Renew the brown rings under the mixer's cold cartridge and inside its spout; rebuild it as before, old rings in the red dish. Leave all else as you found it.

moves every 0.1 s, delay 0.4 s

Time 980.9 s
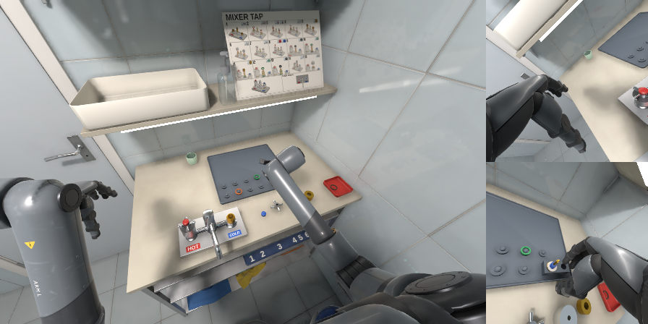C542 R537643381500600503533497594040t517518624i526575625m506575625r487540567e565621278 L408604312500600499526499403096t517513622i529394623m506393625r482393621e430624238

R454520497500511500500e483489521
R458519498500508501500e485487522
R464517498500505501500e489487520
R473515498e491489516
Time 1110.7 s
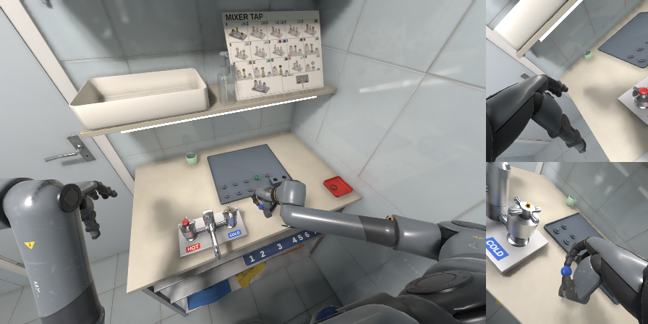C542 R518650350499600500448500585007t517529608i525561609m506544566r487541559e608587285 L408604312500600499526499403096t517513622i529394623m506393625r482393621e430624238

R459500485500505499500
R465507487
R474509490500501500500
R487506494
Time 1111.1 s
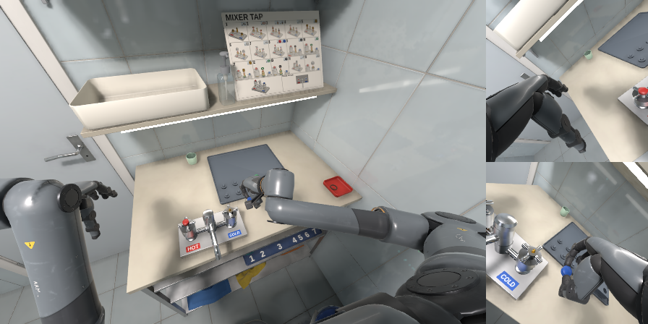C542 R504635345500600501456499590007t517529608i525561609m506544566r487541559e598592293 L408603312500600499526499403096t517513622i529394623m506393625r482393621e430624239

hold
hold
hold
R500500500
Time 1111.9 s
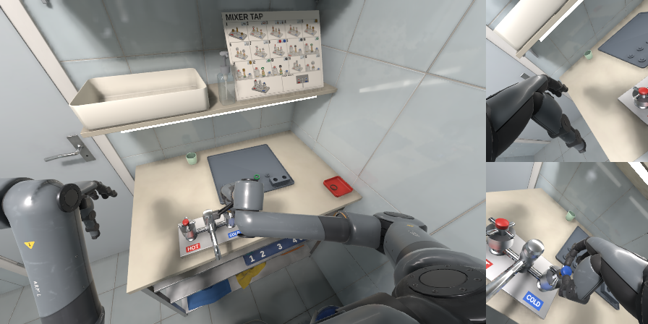C542 R490638339500600500460500591007t517529608i525561609m506544566r487541559e588599296 L408604312500600499526499403096t517513622i529394623m506393625r482393621e430624238

R500506500t502512496m500501498r500501498
R499504500i499489494
R499502501
hold
hold
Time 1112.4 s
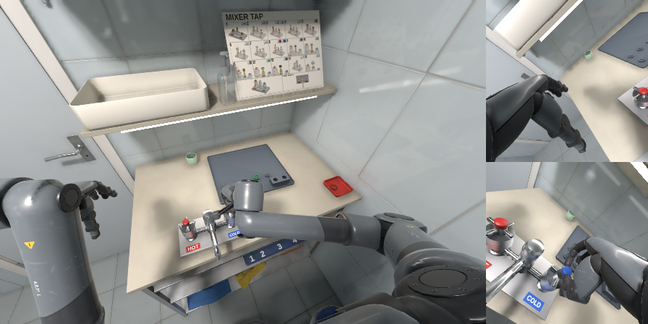C542 R490640340500600500461500592006t516530607i525560609m506545565r487542558e588600295 L408603312500600499526499403096t517513622i529394623m506393625r482393621e430624238

R500501499
R500501498
hold
R501500499
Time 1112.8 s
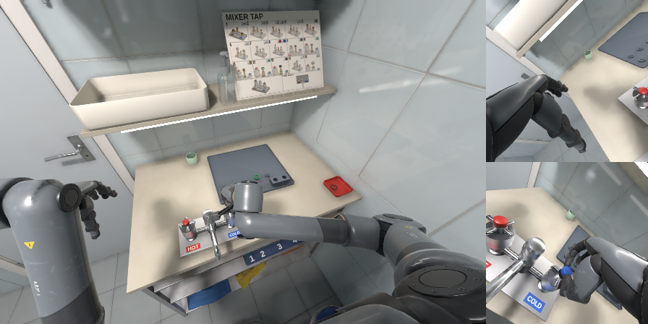C542 R490641340500600500460500592006t516530607i525560609m506545564r486543557e588600295 L408604312500600499526499403096t517513622i529394623m506393625r482393621e430624238

R501501500
R501501501
hold
R500500501
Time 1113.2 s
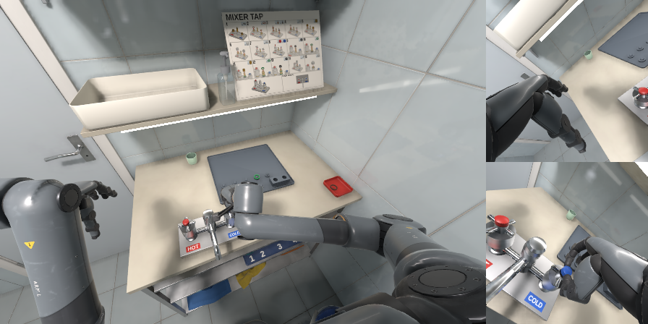C542 R490641339500600500460500592006t516530607i525560609m506545564r486543557e588600295 L408604312500600499526499403096t517513622i529394623m506393625r482393621e430624238

R499501501
hold
R500500500
hold
hold
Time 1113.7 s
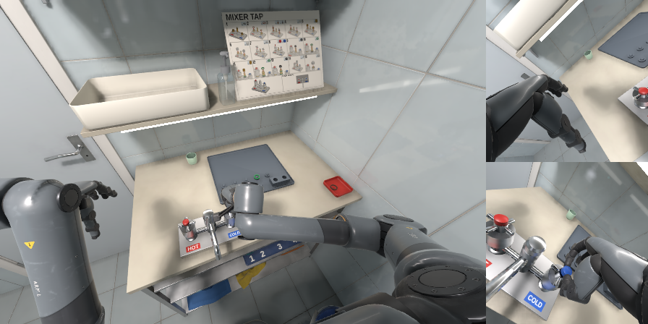C542 R490642340500600500460500592006t516530607i525560609m506545564r486543557e588601295 L408604312500600499526499403096t517513622i529394623m506393625r482393621e430624238

R500501499
hold
R500501500
hold
hold
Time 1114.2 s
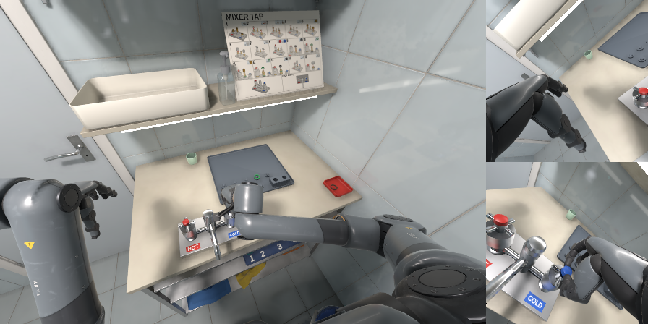C542 R490642340500600500460500592006t516530607i525560609m506545564r486543557e588601294 L408604312500600499526499403096t517513622i529394623m506393625r482393621e430624238

hold
Rt502506498i500494497
Rt500499500i500499500
Ri500501500
Rt500499500i500502500
Rt500498500i500502500
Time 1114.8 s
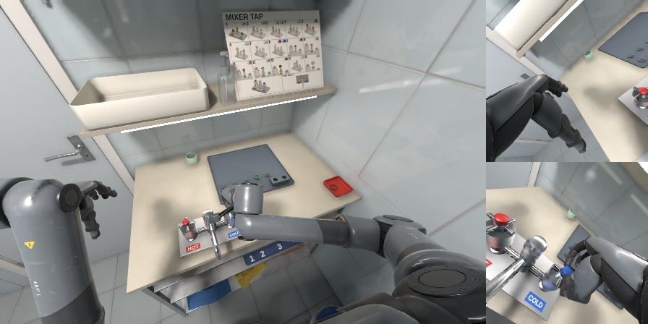C542 R490642340500600500460500592006t516530607i525560609m506545564r486543557e588601294 L408603312500600499526499403096t517513622i529394623m506393625r482393621e430624238

Rt500497500i500503499
Rt501494500i501507499m500499504r500499504
Rt501496500i500505500m500500506r500499505
Rt501499500m500500506r500499505
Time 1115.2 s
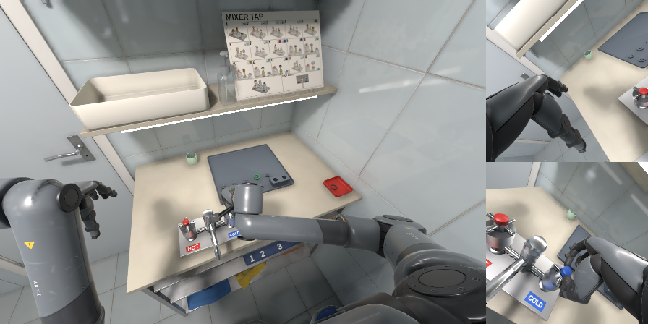C542 R490642340500600500460500592009t516528608i525562609m506545564r486543557e588601294 L408603312500600499526499403096t517513622i529394623m506393625r482393621e430624238

Rm500500506r500499505
R500497500m500499505r500499504
R500493500r500499504
R499490500m500500502
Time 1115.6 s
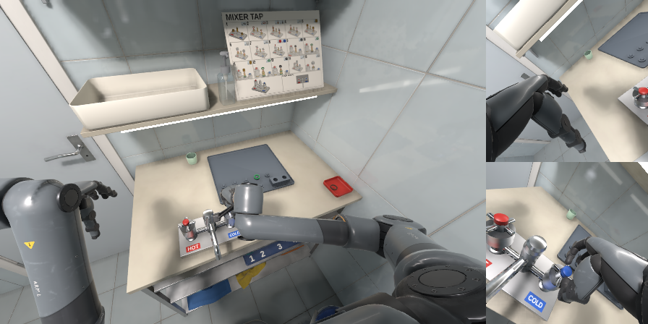C542 R490642340500600500460500592017t517523607i526568609m506545568r487542561e588601294 L408604312500600499526499403096t517513622i529394623m506393625r482393621e430624238

R499490499
R499492499
hold
hold
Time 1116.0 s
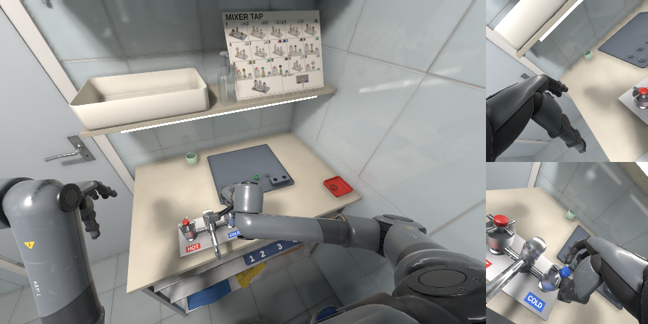C542 R490640340500600500460500592015t517524607i526568609m506544574r487541566e588600295 L408604312500600499526499403096t517513622i529394623m506393625r482393621e430624238

hold
Rt500505500i499495500
hold
Ri499495500
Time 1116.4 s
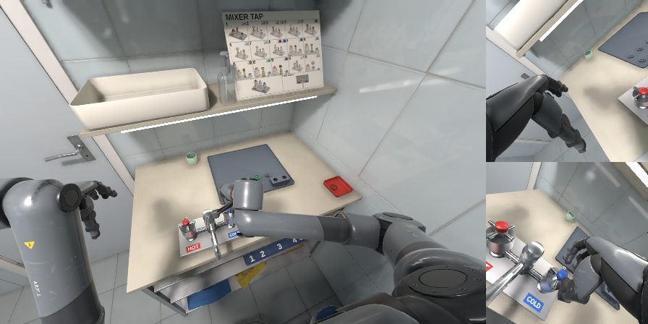C542 R490638340500600500460500592016t517524607i526568609m506544575r487540567e588600295 L408604312500600499526499403096t517513622i529394623m506393625r482393621e430624238

Ri499495500
Rt500501500i499495500
Rt500502500i499494500
Rt500503500i499494499
Rt500503500i499494499
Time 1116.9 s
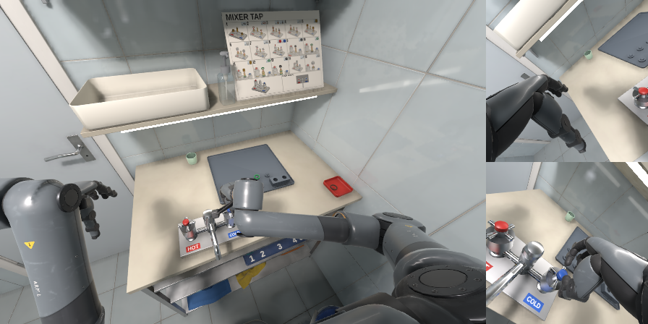C542 R490638340500600500460500592008t517529608i525563609m506544575r487540567e588600295 L408604312500600499526499403096t517513622i529394623m506393625r482393621e430624238

Rt500504500i499495500
Rt500504500i499496500
Rt500504500
Rt500505500
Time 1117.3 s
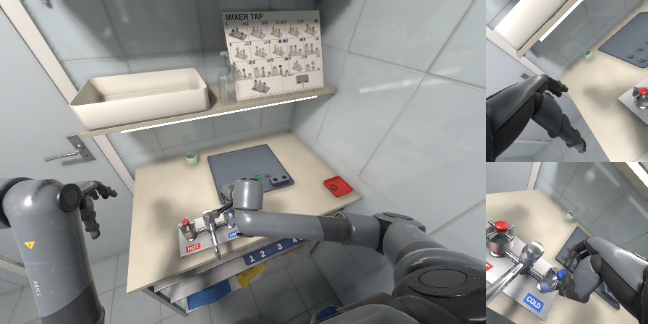C542 R490638340500600500460500592002t517531608i525555609m506544575r487540567e588600295 L408604312500600499526499403096t517513622i529394623m506393625r482393621e430624238

R500501500t500505500
R500504500t500505500
R500505500t500500499
R500505500t501502498i500497498m500500499r500500499e501498501
